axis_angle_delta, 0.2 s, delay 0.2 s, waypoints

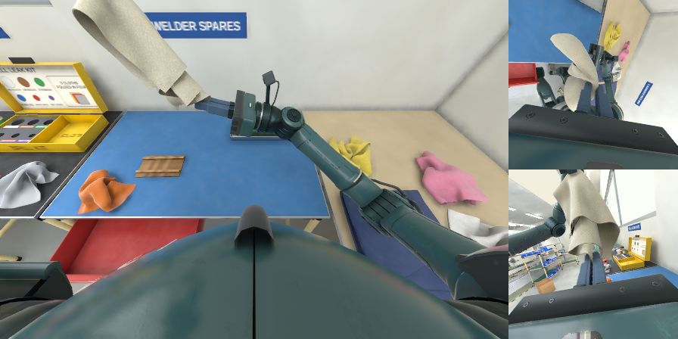R 455 118 1134, 1 97 26, 100 -1 0, 2. L 447 207 1317, 0 -65 -76, -1 -76 65, 10. Base. Head 0 52. Camera 105 0 1337, 62 0 -78, 0 -100 0

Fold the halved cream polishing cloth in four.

right position: -0.1 -2.4 1.8; rotation: -1.00 0.00 0.03 14.3; gripper: 0.3
left position: 0.0 2.7 -2.1; rotation: 0.98 -0.09 0.16 0.8; gripper: 0.7
base: 0.0 0.0 0.1
head: 0.2 -0.5
